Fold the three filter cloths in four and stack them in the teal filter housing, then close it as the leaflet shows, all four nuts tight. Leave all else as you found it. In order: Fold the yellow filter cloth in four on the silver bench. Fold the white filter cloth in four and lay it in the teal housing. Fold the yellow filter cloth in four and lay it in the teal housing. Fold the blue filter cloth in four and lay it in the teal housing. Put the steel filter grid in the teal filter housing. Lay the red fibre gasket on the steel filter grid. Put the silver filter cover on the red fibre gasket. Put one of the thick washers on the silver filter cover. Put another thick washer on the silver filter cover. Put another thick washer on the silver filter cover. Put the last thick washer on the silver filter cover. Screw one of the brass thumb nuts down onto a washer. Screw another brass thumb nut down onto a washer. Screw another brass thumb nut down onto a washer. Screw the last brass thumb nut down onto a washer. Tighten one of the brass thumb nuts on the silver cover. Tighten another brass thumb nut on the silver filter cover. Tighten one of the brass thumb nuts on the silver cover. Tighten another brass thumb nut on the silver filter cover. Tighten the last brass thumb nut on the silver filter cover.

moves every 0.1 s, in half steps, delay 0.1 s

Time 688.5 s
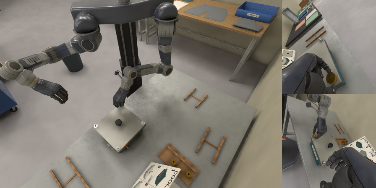C550 R382650375499600500600501494040t515519624i521574626m504574625r487575622l472576609e359627443 L455699397500600501566500575019t515476624i515428625m507455570r490458563l478459556e535675455

Lt500487497i501514497
Lt497489498i502513498
Lt496489497
Lt496488497i504513497
Lt496488497i505514496
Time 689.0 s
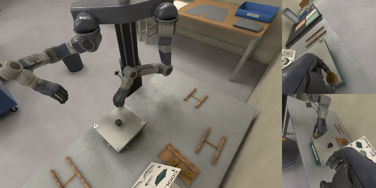C550 R382650375499600500600501494040t515519624i521574626m504574625r487575622l472576609e359627443 L455699397500600500566500575013t514471624i515432626m507455570r490458563l478459556e535675455

Lt496487497i506514496
Lt496485498i505515496
Lt498485498i504515496
Lt500485498i501515496
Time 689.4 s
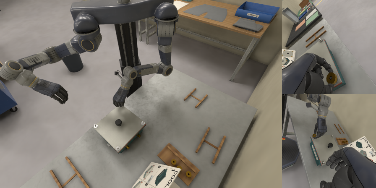C550 R382650375499600500600501494040t515519624i521574626m504574625r487575622l472576609e359627443 L455699397500600500566500575009t506468623i524434625m507455570r490458563l478459556e535675455

Li499515496
Lt496502501i503502500
Lt495505501i504499500
Lt498506501i502498500
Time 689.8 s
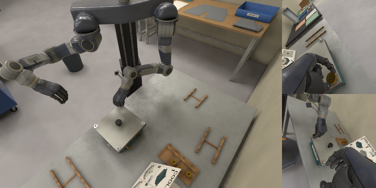C550 R382650375499600500600501494040t515519624i521574626m504574625r487575622l472576609e359627443 L455699397500600500566500575002t500462623i530437625m507455570r490458563l478459556e535675455

Lt505508500i496494500
Lt513509500i488492500
Lt517508500i483493500
Lt514503500i487498500
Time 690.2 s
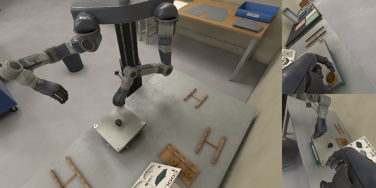C550 R382650376499600500600501494040t515519624i521574626m504574625r487575622l472576609e359627443 L455699397500600501566500575014t503472624i527431625m507455570r490458563l478459556e535675455

Lt508496499i494505499
Lt503489498i500511498
Lt501486497i502514498
Lt498489498i502513498
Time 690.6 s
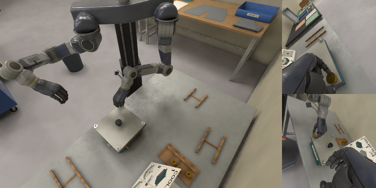C550 R382650375499600500600501494040t515519624i521574626m504574625r487575622l472576609e359627443 L455699397500600500566500575014t517472624i515431625m507455570r490458563l478459556e535675455

Lt497489497i502512497
Lt495489497i503512497
Lt495488497i504513496
Lt495487497i505513496
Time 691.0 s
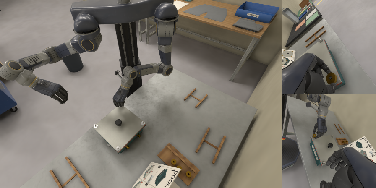C550 R382650375499600500600501494040t515519624i521574626m504574625r487575622l472576609e359627443 L454699397500600500566500575012t514471624i516433625m507455570r490458563l478459556e535675455

Lt496486497i505514496
Lt497485498i505514497
Lt498485498i502515497
Lt500486498
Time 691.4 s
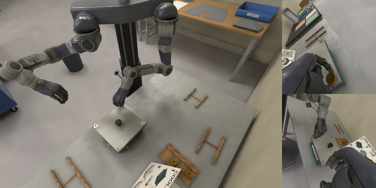C550 R382650375499600500600501494040t515519624i521574626m504574625r487575622l472576609e359627443 L454699397500600500566500575009t507468624i524434625m507455570r490458563l478459556e535675455

Lt495499500i503502500
Lt495503500i505500499
Lt495504500i504498499
Lt501506500i499495500
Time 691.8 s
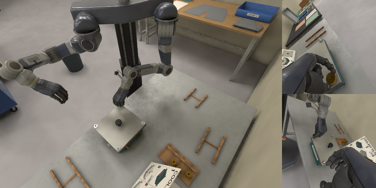C550 R382650376499600500600501494040t515519624i521574626m504574625r487575622l472576609e359627443 L454699397500600500566500575004t499465624i531437626m507455570r490458563l478459556e535675455

Lt509509500i491492500
Lt516508500i484493500
Lt516506500i485495500
Lt510499500i491502500
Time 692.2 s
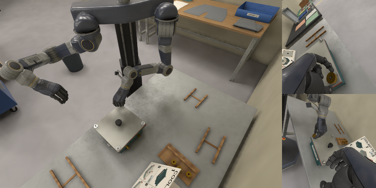C550 R382650375499600500600501494040t515519624i521574626m504574625r487575622l472576609e359627443 L455699397500600500566500575017t507474624i523429625m507455570r490458563l478459556e535675455

Lt505492499i498509499
Lt501486498i501514498
Lt498488497i502513497
hold
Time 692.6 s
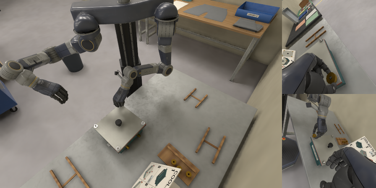C550 R382650375499600500600501494040t515519624i521574626m504574625r487575622l472576609e359627443 L455699397500600500566500575012t517471624i515432625m507455570r490458563l478459556e535675455

hold
Lt498490497
Lt498490497i503512497
Lt497489497
